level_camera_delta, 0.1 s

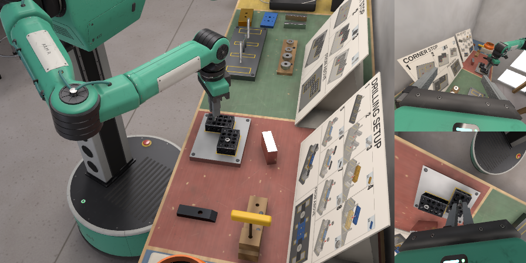R -5 807 923, 1 100 0, -36 0 93, 12. L 234 554 1342, 13 33 -93, -99 -2 -14, 110. Base. Camera 886, -5 69 72, 100 7 0

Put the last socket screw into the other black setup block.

R500505500500500500488 L500500500500500500500 B500500500
